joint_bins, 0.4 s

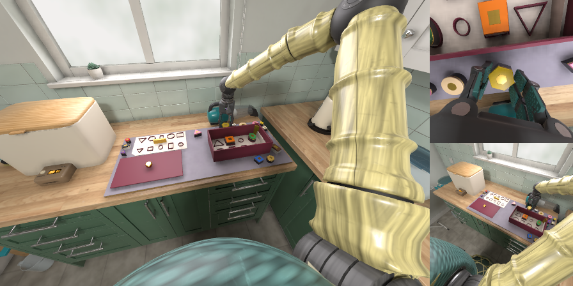R joints 136 31 18 96 -45 -53 56, 787 -343 77, 0 0 -100, 54 84 0, 46. Torso joints 637. Base. Head -20 42. Camera 129 -30 582, 69 -26 -67, -35 -94 0

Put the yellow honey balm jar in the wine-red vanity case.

146 133 132 132 128 110 122 86 129 128 128 128 128 128
